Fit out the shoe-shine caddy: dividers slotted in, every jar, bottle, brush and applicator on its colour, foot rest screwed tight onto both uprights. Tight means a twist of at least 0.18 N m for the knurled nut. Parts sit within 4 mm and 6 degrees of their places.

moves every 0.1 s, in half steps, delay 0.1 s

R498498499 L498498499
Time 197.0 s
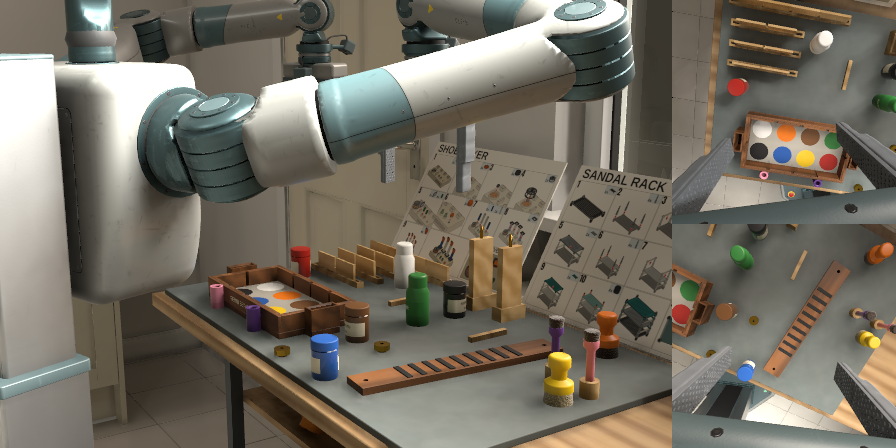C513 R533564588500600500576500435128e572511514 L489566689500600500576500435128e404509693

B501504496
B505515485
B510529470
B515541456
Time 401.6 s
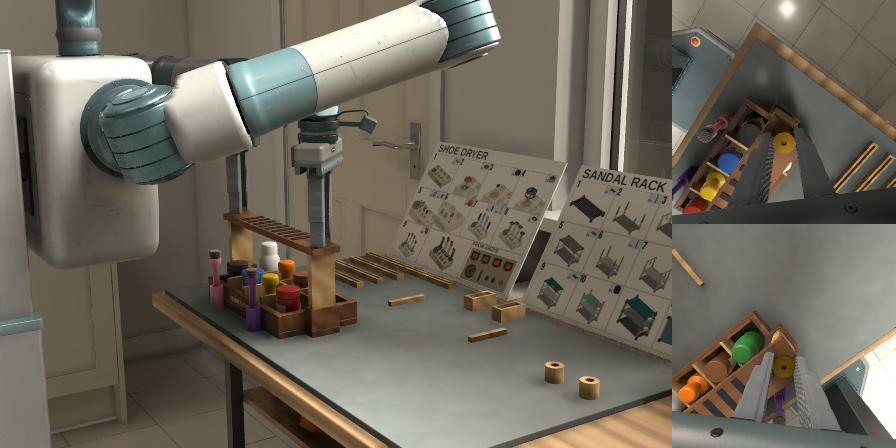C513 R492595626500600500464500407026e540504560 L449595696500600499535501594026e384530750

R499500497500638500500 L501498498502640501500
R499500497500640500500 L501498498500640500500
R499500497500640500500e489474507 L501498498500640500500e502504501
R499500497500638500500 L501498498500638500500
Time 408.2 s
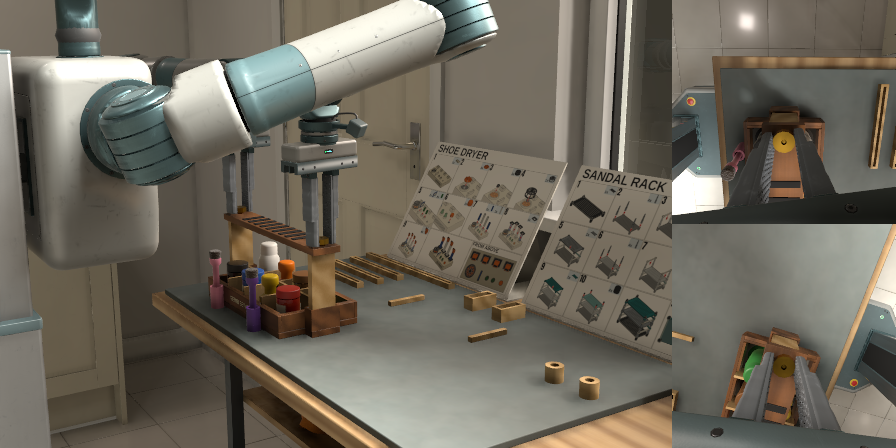C513 R492595626500600500417500444026e539502560 L449595696500600500582501557026e385530750

R499500497500634500500e490476505 L499500497500636500500
R499500497500634500500 L501500498500634500500
R499500497500634500500e487470508 L501500498500634500500e504504499
R501500498500630500500 L501500498500630500500
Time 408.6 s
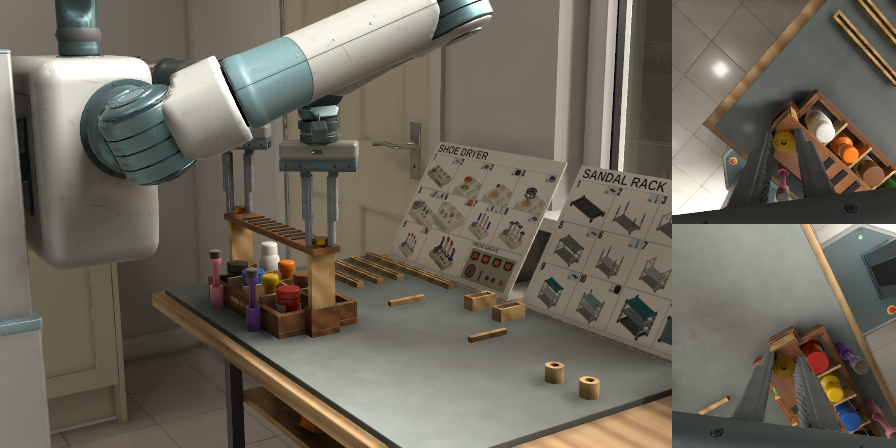C513 R492595626500600500402500521026e537497561 L449595696499600500598501479026e385532750

R501500498500608500500 L501500498500608500500
R501500498500578500500 L501500498500578500500
R501500496500546500500 L499500497500544500500
hold
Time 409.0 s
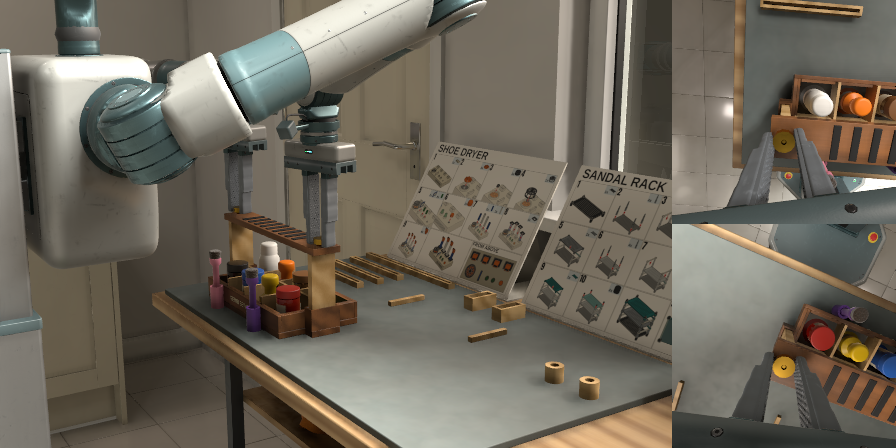C513 R492596626500600500432500573026e535493562 L449595696499600500568500426026e385533750

hold
hold
hold
R501498498500524500500e492488504 L499500497500524500500
R501498498500544500500 L499500497500544500500
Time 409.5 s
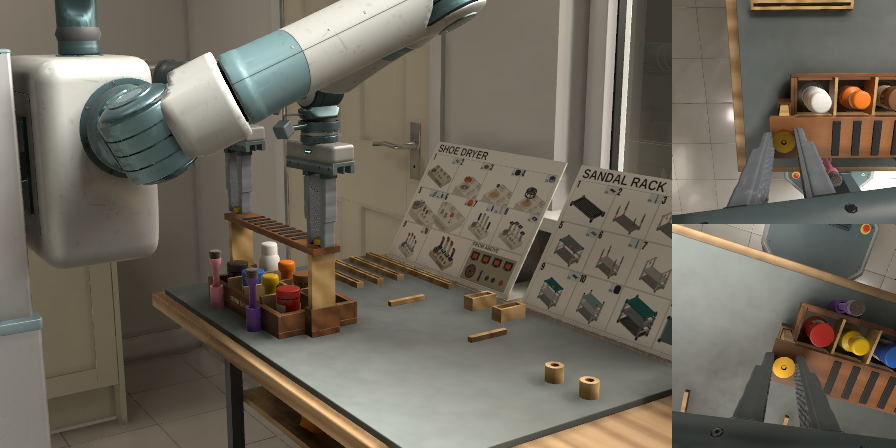C513 R492596626500600500436500577026e535493562 L449595696499600500564501423026e385533750

R501498498500542500500 L499500497500542500500
hold
hold
hold
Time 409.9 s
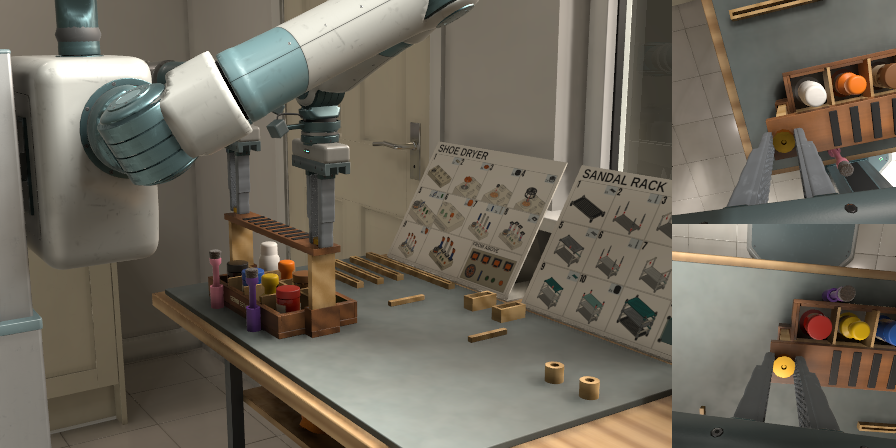C513 R492596626499600500454500589024e534490562 L449595696499600500546501411026e386533750

hold
R499498496501516498500 L499500497500524500500
R499498496501530498500 L499500497500544500500e500496500
R499498497500528500500 L499500497500542500500
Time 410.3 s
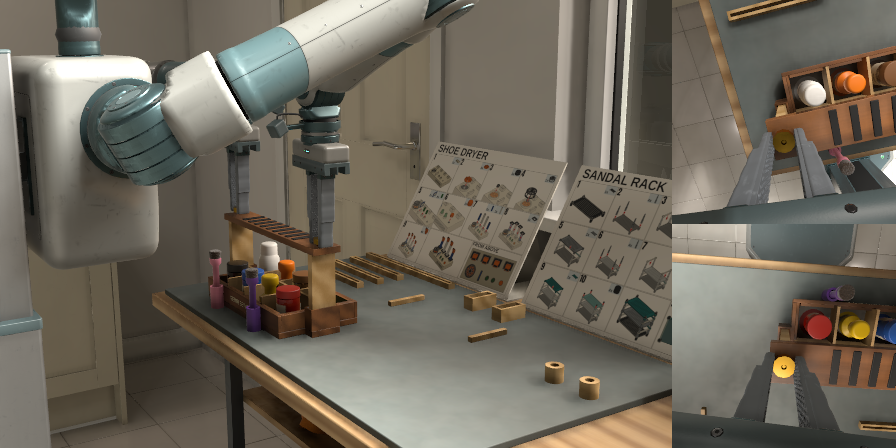C513 R492596626500600500456500590024e534490562 L449595696499600500543501410026e386533750

hold
L501500498500508500500
hold
hold
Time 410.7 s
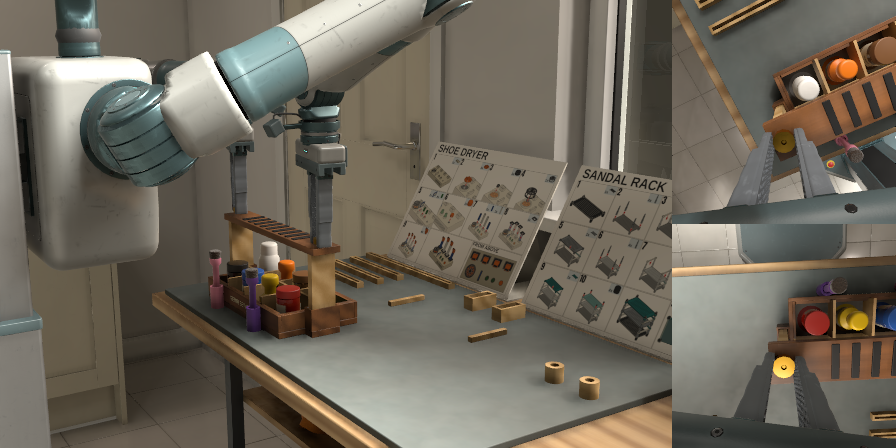C513 R492596626500600500466500594024e533489562 L449595696500600500526500403026e385533750

L499500497501526498500
L499500497501546498500
L499500497500544500500
hold
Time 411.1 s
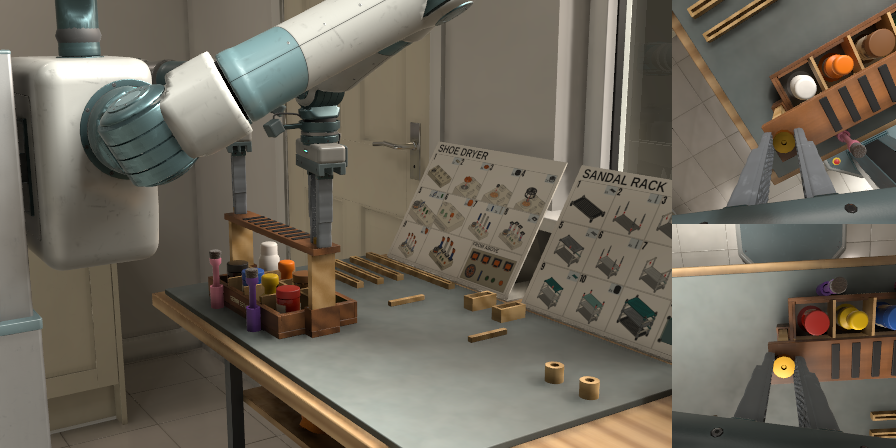C513 R492596626500600500466500594024e533489562 L450595696500600500514500401026e385533750

hold
hold
hold
L499498497500524500500
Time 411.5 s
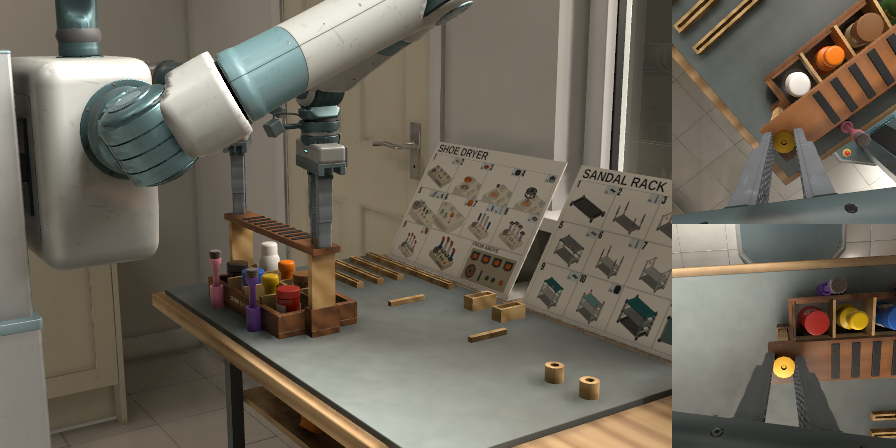C513 R492596626499600500466500594024e533489562 L450595696500600500503500400025e385533750

L499498497500544500500
L499498497500542500500
hold
hold
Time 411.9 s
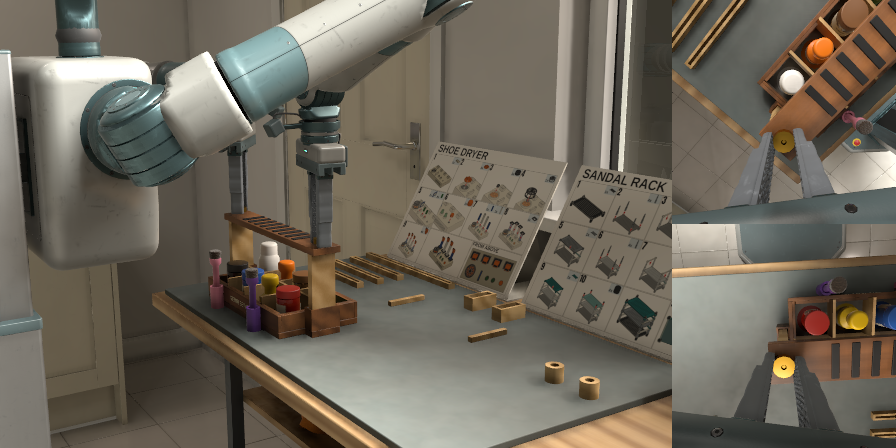C513 R492596626499600500466500594024e533489562 L449595696500600500485500401024e385534750

hold
hold
L501498496503514499500
L501498496501524498500
L501498496501524498500
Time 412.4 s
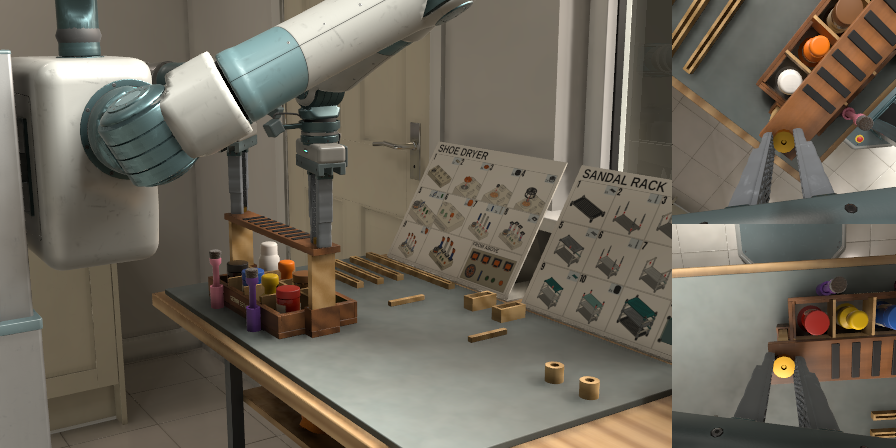C513 R492596626499600500466500594024e533489562 L449595696500600500481500402024e385534750

hold
hold
hold
R499498497500502500526 L499498497500502500526
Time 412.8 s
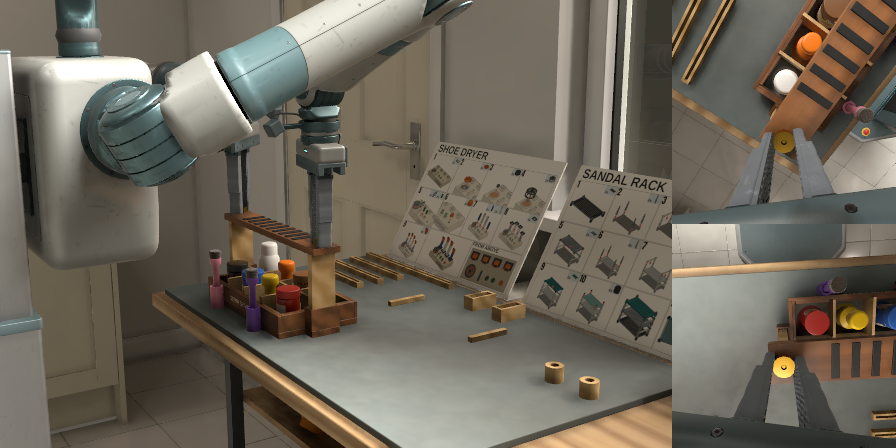C513 R492596626500600500466500594024e533489562 L449595696500600500472500404024e385534750

hold
hold
hold
hold
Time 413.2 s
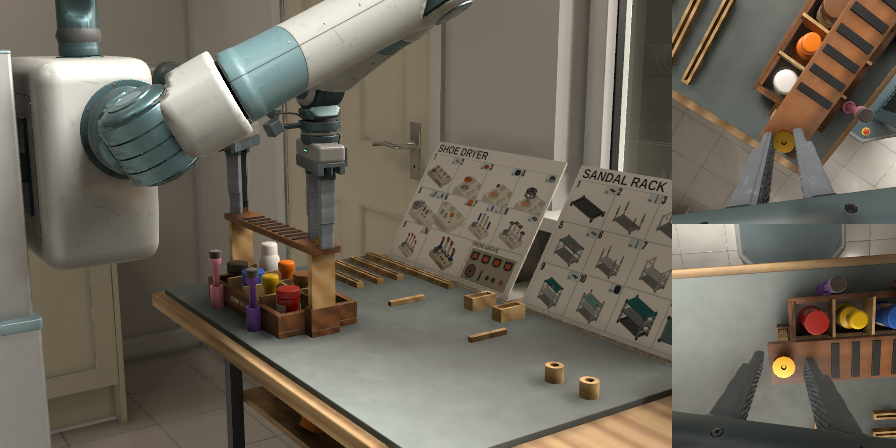C513 R492595626499600500467500594050e533489562 L449595696500600500472500404024e385534750

hold
R501496496 L499494496
R499478496 L499476496
R499454497 L499454496e505470497
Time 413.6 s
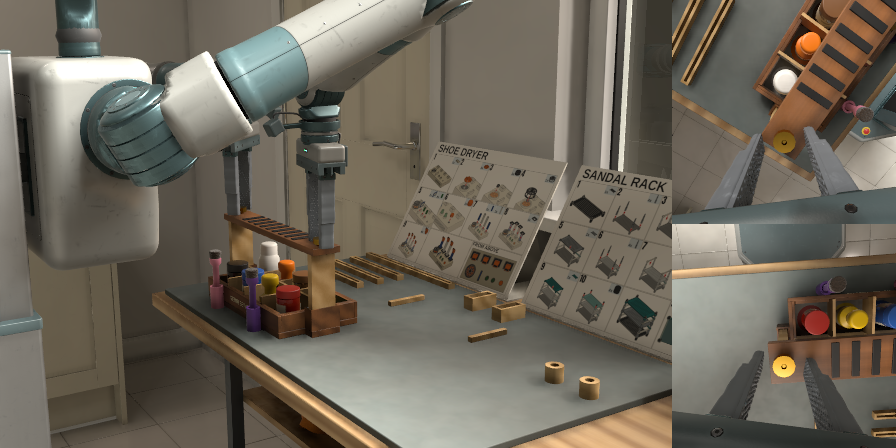C513 R492595626499600500467500595050e533489562 L449595696500600500471500404050e385534750

R499422497 L501422498
R499398497 L499398497
R499390496 L499390497
R499398496 L499398496
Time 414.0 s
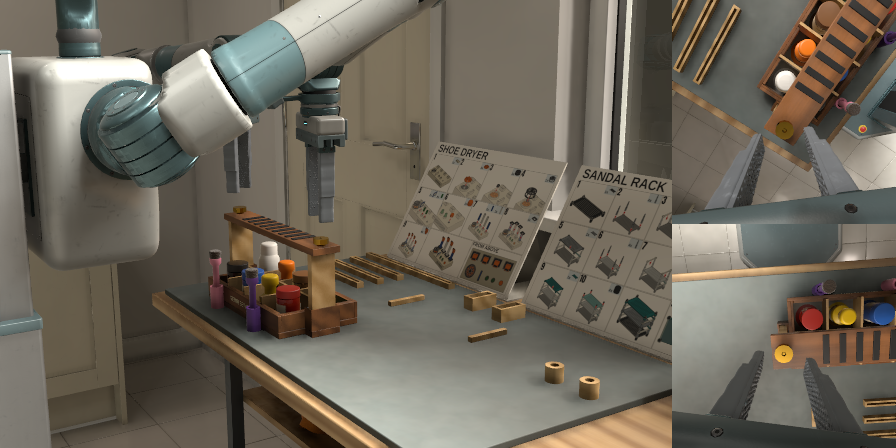C513 R492582626500600500467500595050e531484558 L450582696500600500471500404050e385528750

R499420497e482462479 L499418496
R499440497e485472487 L501438498
R501464498 L498464499
hold
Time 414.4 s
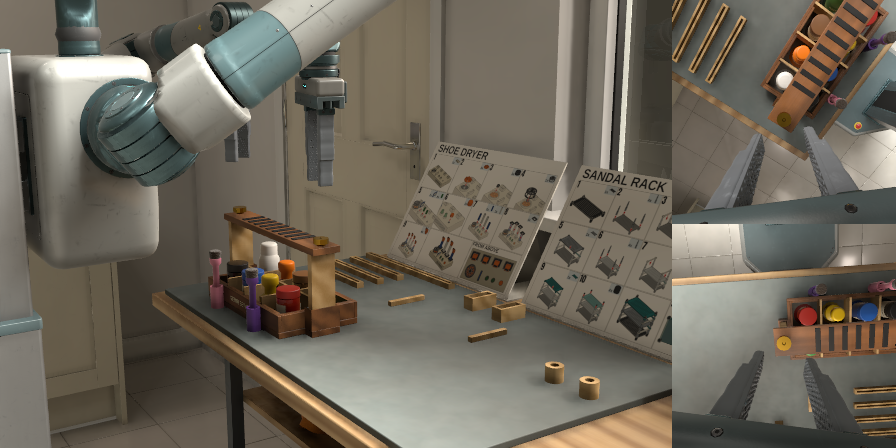C513 R492568626499600500467500594050e527476553 L450568696500600500471500404050e386520749

hold
R499498497
hold
hold
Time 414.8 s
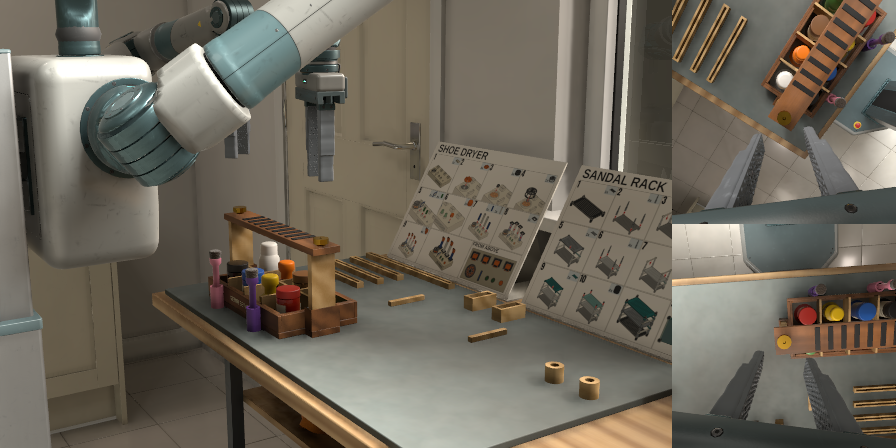C513 R493567626499600500467500594050e527476552 L449567696500600500471500404050e387519749

hold
hold
hold
hold
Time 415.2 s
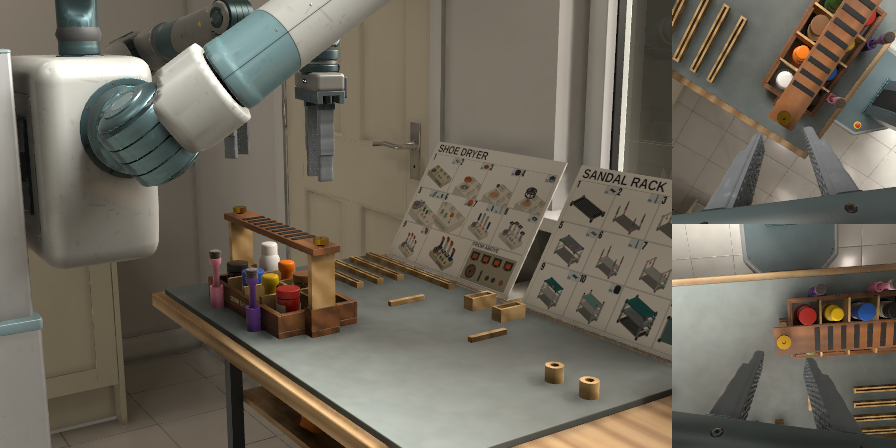C513 R492567626499600500467500595050e527476552 L449567696500600500471500404050e387519749

done
